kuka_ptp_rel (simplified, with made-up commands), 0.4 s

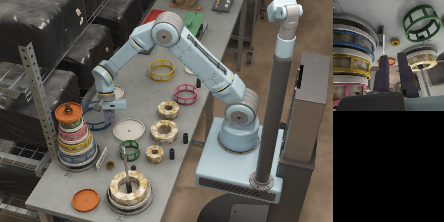R joints -1 38 6 100 10 58 46, 564 117 133, -11 38 -92, -96 -26 1, 14. Torso joints 515. Base. Camera -85 1289 1382, 24 -70 -68, -95 -30 -3

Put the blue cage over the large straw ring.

PTP_REL {A1 4.37, A2 3.51, A3 -4.92, A4 -3.05, A5 0.76, A6 -2.09, A7 1.44}
